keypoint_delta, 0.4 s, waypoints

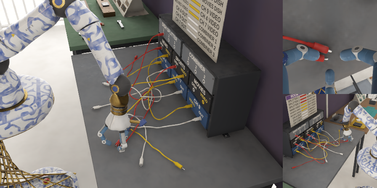R -99 794 721, -9 98 -20, -56 -22 -80, 40, tips 0 -28 132, 24 14 132, -24 14 133. Base. Camera 1628, 0 60 80, 100 1 0

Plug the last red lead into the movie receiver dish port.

R499512501499499495504501502t500501500i500500500m500500500
